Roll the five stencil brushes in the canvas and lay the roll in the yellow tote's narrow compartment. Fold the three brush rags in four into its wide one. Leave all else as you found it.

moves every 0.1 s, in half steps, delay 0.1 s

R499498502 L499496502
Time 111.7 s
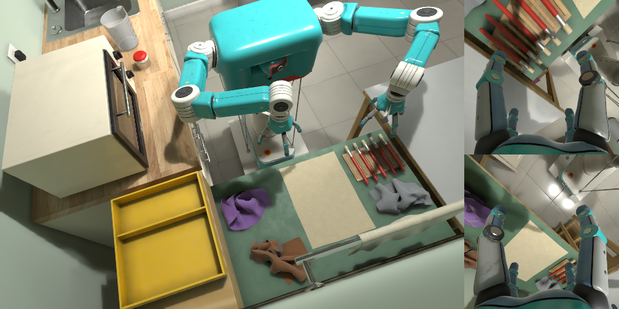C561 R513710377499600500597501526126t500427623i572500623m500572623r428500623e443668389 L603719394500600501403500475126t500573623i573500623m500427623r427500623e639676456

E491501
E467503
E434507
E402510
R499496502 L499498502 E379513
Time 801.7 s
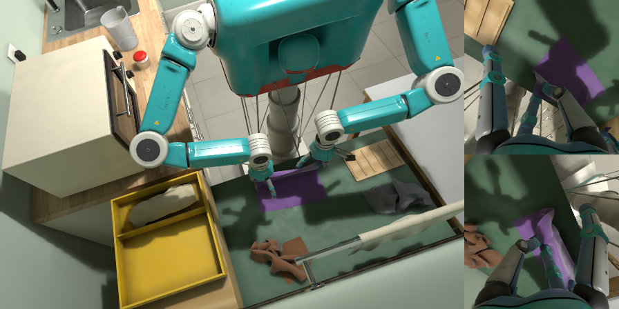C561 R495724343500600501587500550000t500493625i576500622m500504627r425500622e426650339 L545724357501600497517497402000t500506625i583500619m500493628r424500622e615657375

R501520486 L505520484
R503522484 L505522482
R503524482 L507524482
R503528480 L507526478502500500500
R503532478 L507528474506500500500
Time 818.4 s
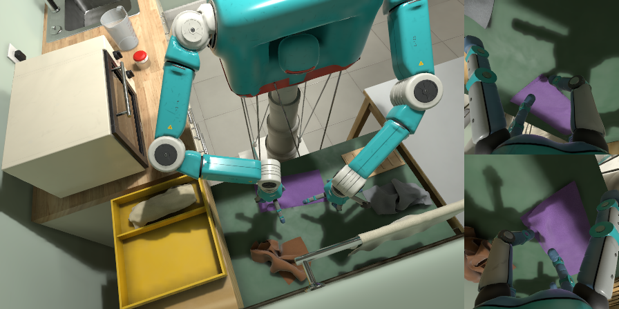C561 R503735332500600500593500537035t500476623i596500609m500524623r406500610e435657339 L555738331498599512515512402034t500524623i596500609m500476623r404500609e604658372

R533474524500516500500 L531464513486514497500
R533480524500516500500 L533466518486514497500
R533482524500514500500 L535468518488514499500
R533484524500512500500 L535472520490512500500
R529488519500512500500 L533474520490510500500
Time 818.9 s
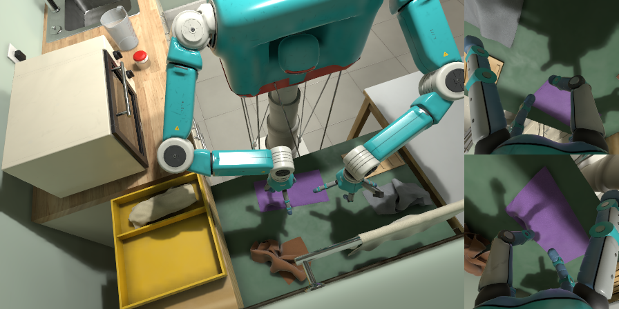C561 R512730338500600500597500524035t500476623i596500609m500524623r406500610e442659339 L564729335500600499502499400034t500524623i596500609m500476623r404500609e621653375

R517492513e518500497 L519484513
hold
hold
hold
R508516504500502500500t500496500m500505500 L500496502
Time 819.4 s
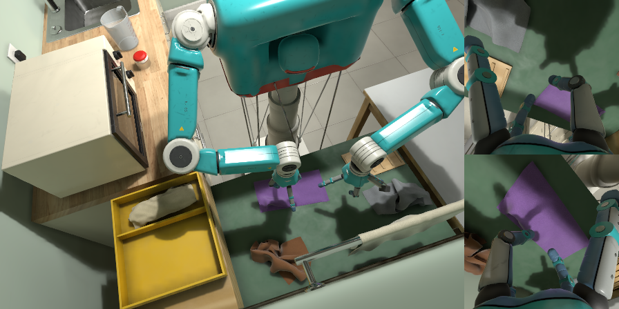C561 R514729340500600500598500521035t500476623i596500609m500524623r406500610e444659338 L567727336500600497500497400034t500524623i596500609m500476623r404500609e625652376

R518536511500504500500t500492500m500508500
R523544513500506500500t500493500
R522544511500506500500
R516544511500504500500
R512542509498504500500
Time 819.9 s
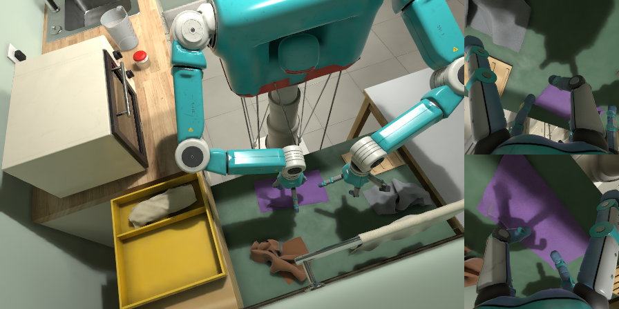C561 R520741342500600501599500516050t500468623i596500609m500531623r406500610e451666342 L567727336500600497500497400034t500524623i596500609m500476623r404500609e625652376

R508538506
R504532504500502500500
R502522502
R500516502
R500510502
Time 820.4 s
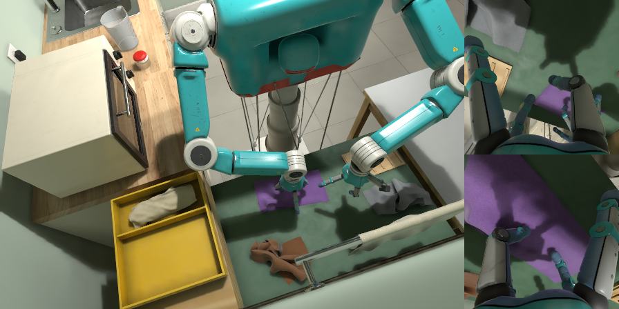C561 R521750343500600500599500514050t500468623i596500609m500532623r406500610e454670345 L567727336500600497500497400034t500524623i596500609m500476623r404500609e625652376

R500506502
R500502502
R500500500
R500500500
hold
hold
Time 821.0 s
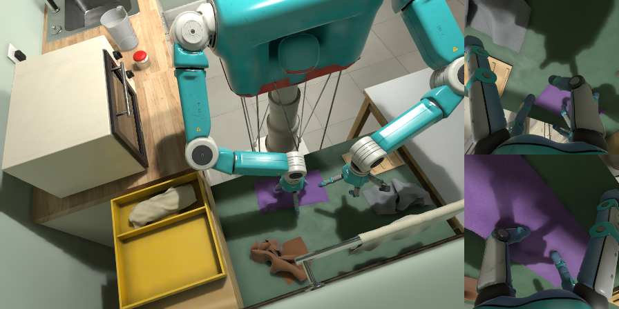C561 R521751343500600500599500514050t500468623i596500609m500531623r406500610e454670346 L567727336500600497500497400034t500524623i596500609m500476623r404500609e625652376

Rt500505500m500496500r498500498
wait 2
Rt500505500m500496500
Rt500505500m500496500
Rt500505500m500496500
Rt500505500m500496500
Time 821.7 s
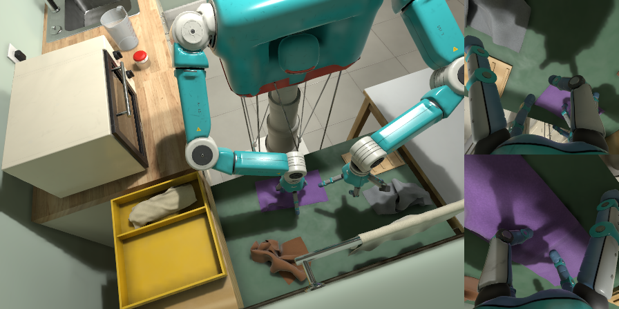C561 R521751343500600500599500514039t500475623i596500609m500527623r406500611e454670346 L567727336500600497500497400034t500524623i596500609m500476623r404500609e625652376

Rt500505500m500496500
Rt500505500m500496500
Rt500505500m500496500
Rt500505500m500495500
Rt500505500m500495500
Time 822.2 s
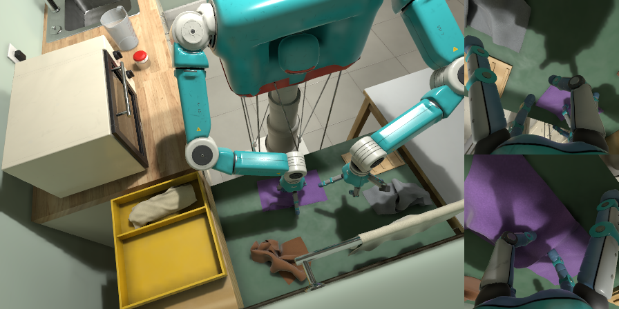C561 R521751343500600500599500514028t500481623i596500609m500522623r406500611e454670346 L567727336500600497500497400034t500524623i596500609m500476623r404500609e625652376

Rt500505500m500495500
Rt500505500m500495500
Rt500505500m500495500
Rt500505500m500495500
Rt500505500m500495500
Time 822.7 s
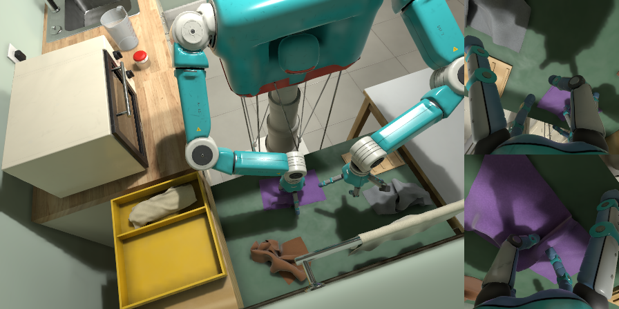C561 R521751343500600500599500515015t500488623i596500609m500516623r406500611e454670346 L567727336500600497500497400034t500524623i596500609m500476623r404500609e625652376

Rt500505500m500494500
Rt500506499m500494499
Rt500502499m500497499
Rt500507497i499500501m500491496r498500499
Rt500510495i495500504m500486493r501500501
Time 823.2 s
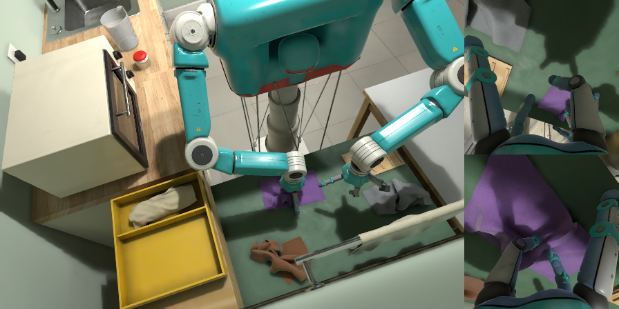C561 R521751343500600500599500514008t500491624i596500609m500513624r405500610e454670346 L567727336500600497500497400034t500524623i596500609m500476623r404500609e625652376

Rt500512494m500484492r504500503
Ri495500504r505500504
Ri495500504r505500504
Ri495500504r505500504
Ri494500504r506500504
